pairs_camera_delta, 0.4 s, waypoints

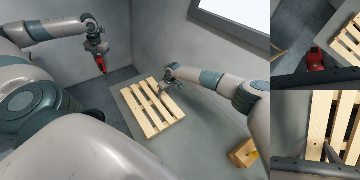R 213 39 798, 0 59 81, -88 39 -28, 73. L -214 -159 698, 0 59 81, 97 19 -14, 42. Base. Head 37 54. Camera 730, 0 -59 -81

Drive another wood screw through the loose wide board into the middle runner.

R: position x=+14 y=-12 z=-47 | L: position x=+56 y=+9 z=-24 rotation rx=+0.0 ry=-0.1 rz=+0.0 grip=-10
